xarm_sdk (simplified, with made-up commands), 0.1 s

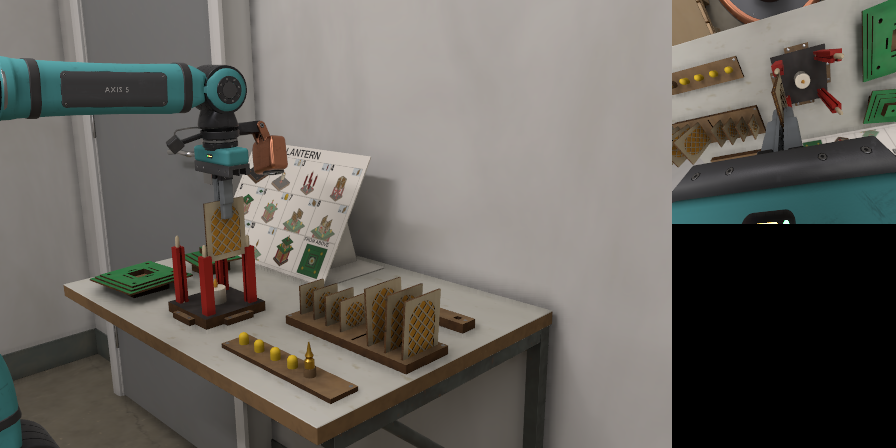R 467 64 208, 0 0 -100, -22 97 0, 3. Camera 22 -1142 502, 48 84 -25, 87 -50 -2
arm.set_servo_cartesian([466.8, 63.7, 208.4, 179.8, -0.1, -167.1])
arm.set_gripper_position(24)

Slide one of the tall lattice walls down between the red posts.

arm.set_servo_cartesian([466.6, 63.0, 172.5, 179.8, 0.0, -167.1])
arm.set_gripper_position(3)
